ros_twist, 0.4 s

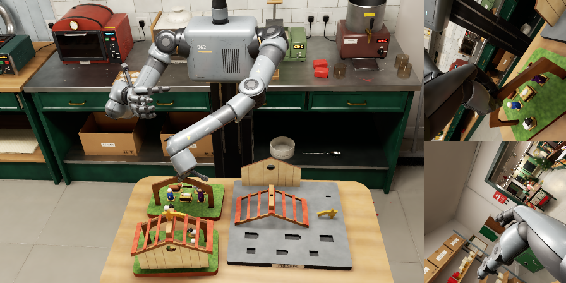R 615 -106 602, 12 98 17, 98 -15 13, 96, tips 17 -13 122, 29 106 123, 6 107 125, -18 107 121. L 511 -111 177, -6 -41 -91, 100 -3 -5, 2, tips 17 -37 123, 24 -56 125, 6 -55 124, -14 -43 56. Base. Camera 1660 284 1251, -78 -18 -60, -17 98 -7

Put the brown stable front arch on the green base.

right_twist: {linear: {x: 0.000, y: 0.000, z: 0.000}, angular: {x: 0.00, y: 0.00, z: 0.00}}
right_gripper: {position: 0.096}
right_thumb: {thumb_x: 0.000, thumb_y: 0.000, thumb_z: 0.000}
right_index: {index_x: 0.000, index_y: 0.000, index_z: 0.000}
right_middle: {middle_x: 0.000, middle_y: 0.000, middle_z: 0.000}
right_ring: {ring_x: 0.000, ring_y: 0.000, ring_z: 0.000}
left_twist: {linear: {x: 0.000, y: 0.000, z: -0.018}, angular: {x: 0.00, y: 0.00, z: -0.02}}
left_gripper: {position: 0.000}
left_thumb: {thumb_x: 0.000, thumb_y: 0.000, thumb_z: 0.000}
left_index: {index_x: 0.000, index_y: 0.000, index_z: 0.000}
left_middle: {middle_x: 0.000, middle_y: 0.000, middle_z: 0.000}
left_ring: {ring_x: 0.000, ring_y: 0.000, ring_z: 0.000}
cmd_vel: {linear: {x: 0.000, y: 0.000}, angular: {z: 0.000}}
